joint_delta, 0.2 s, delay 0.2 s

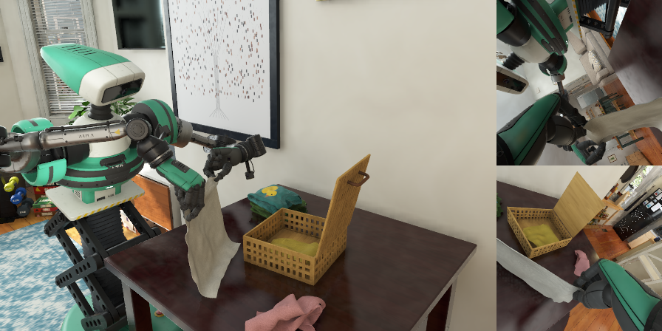R joints 129 39 -102 93 95 -61 24, 607 -83 964, -5 -4 -100, 85 52 -6, 0, tips 13 42 125, 24 51 126, 3 49 127, -10 43 56, -22 42 51. L joints 35 60 -14 114 141 -68 -149, 472 127 956, 55 -81 -19, 82 57 -5, 0, tips 13 -39 125, 25 -48 125, 7 -47 125, -10 -43 56, -22 -42 51. Torso joints 140. Camera 1264 -603 1352, -63 71 -32, 75 66 -3

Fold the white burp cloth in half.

R495549479574478506524500t504520493i497490496m502489494r500500500l501499500 L360460589577434535543500t503479492i496508497m498508496r500500500l500500500
